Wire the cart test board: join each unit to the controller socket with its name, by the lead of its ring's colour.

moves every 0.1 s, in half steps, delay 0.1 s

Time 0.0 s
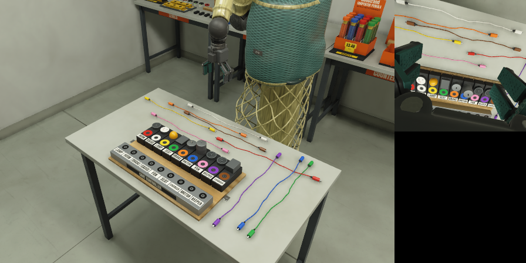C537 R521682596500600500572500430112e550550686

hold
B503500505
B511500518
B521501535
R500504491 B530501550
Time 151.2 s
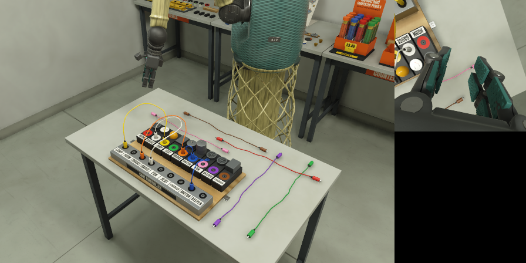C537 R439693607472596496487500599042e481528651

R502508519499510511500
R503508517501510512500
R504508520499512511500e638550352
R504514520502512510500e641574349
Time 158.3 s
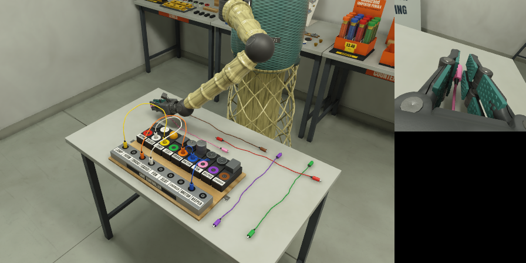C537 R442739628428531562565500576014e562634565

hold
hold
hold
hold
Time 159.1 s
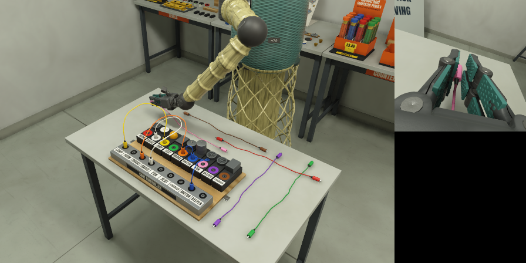C537 R442728627426535558562500578014e553617565

R554384484490484488500e581370544
R568398475491484487500e586370556
R571422473491484487500e575380561
R571446473494484486500e540380564
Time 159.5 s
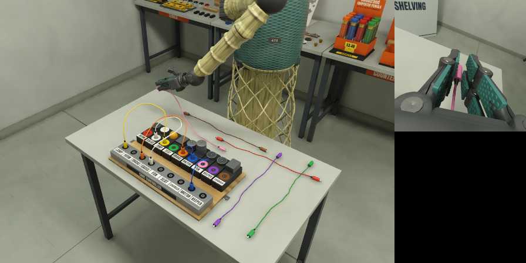C537 R455705624424546546552501586014e569589575

R578460469495484484500e500368572
R587470463493482483500e469360581
R594478459490480479500e463368584
R603486455490476475500e470386583
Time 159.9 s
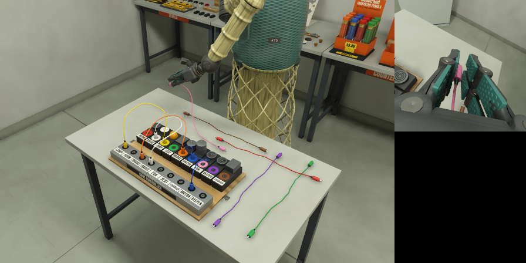C537 R473697617424557533539500592014e573561590

R610492454491474473500e466400582
R613494451492472471500e464414578
R611496447494472471500e469428572
R610496449495472469500
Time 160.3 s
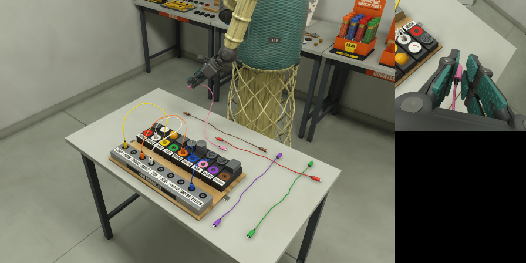C537 R496694607432572514520500598014e568540608

R610498449496472467500
R610498445499470466500
R608498439501470467500
R599498431502470465500
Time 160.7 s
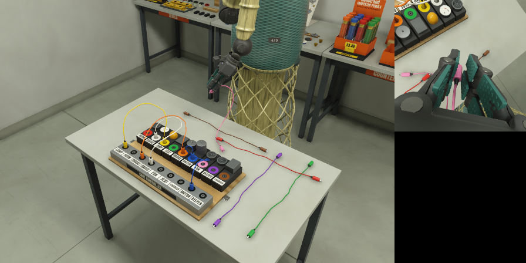C537 R520693596448585499498499600014e560528621

R589498419503470466500
R570500403505470467500
R545502391506472470500
R513502388507474472500
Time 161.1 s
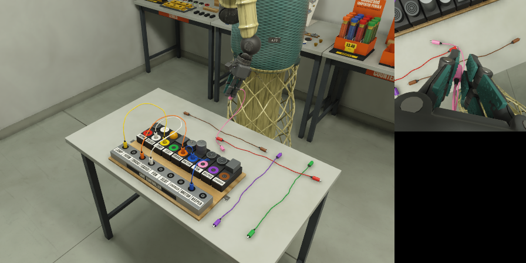C537 R537693578470595493475499597014e535526622

R486502393508476475500
R464502397508478475500
R448502403509478478500
R435502406508478479500
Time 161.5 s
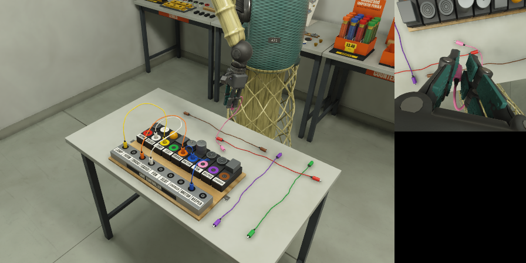C537 R533693555489599496458499591014e498540617

R427504404510478480500
R422506406512480481500
R419508407512480481500
R419514407512480481500
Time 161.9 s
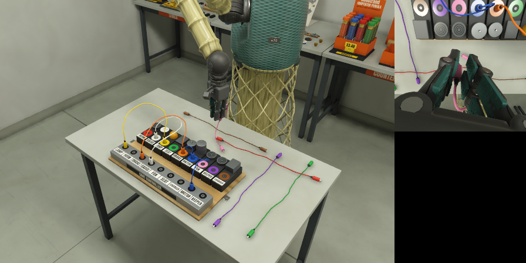C537 R517693534503600504444498583014e470561616

R422522406511480483500
R427536408512480486500
R432554415511482487500
R449580432510484489500
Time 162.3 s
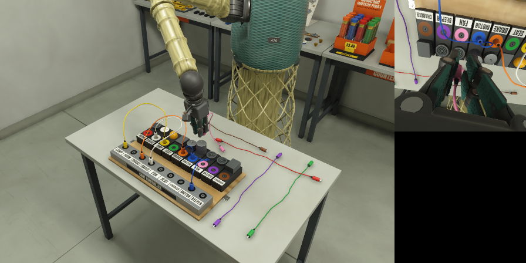C537 R500699514515598516432499573014e461583608

R469606458510484489500
R494618486508488493500
R513616509504492496500
R529588528
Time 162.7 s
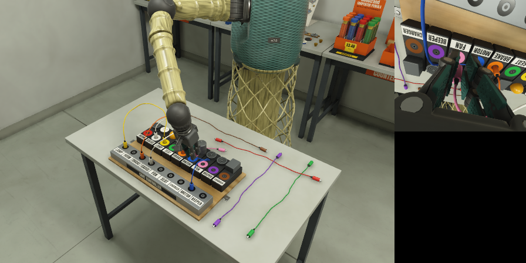C537 R494722507520595525425499566014e464605596

R538552541
R533520536
R519504520
hold
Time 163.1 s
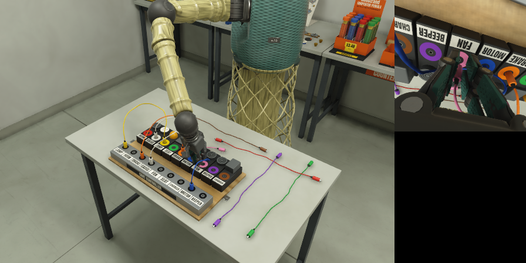C537 R500732514520595524424499565014e463609595

hold
hold
hold
hold
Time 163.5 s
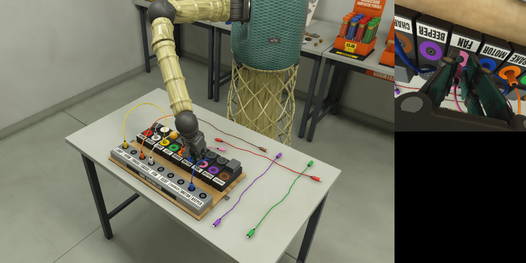C537 R500732514520595525424499565014e463609595

R503506499e508500493
R501514498
R501514498
R500510500
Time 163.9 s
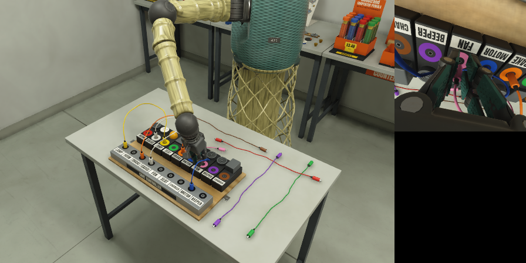C537 R501734514520595525424499565014e464610594

R502508501
R502508501
R502512501
R502518501
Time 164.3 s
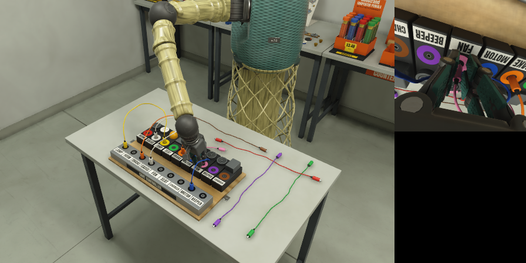C537 R500736514520595525424499565014e465611593

R502520501
R502524501498500499500
R502526501
R501528503
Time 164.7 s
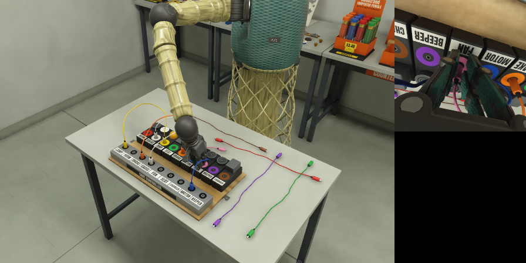C537 R501737513521594526424499565014e465613593

R501528503
hold
R501510503
R501500503
